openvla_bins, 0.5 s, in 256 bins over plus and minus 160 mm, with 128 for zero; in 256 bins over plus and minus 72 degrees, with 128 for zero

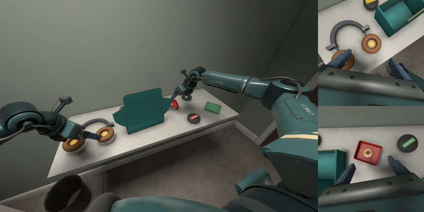R 124 -63 710, -30 43 85, 81 -36 46, 95. L -299 110 461, 19 40 90, 92 24 -30, 110. Base. Head -23 38. Camera 497, 0 -79 -61

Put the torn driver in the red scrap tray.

129 128 127 128 128 128 254 128 128 128 128 128 128 254 128 128 128 128 128
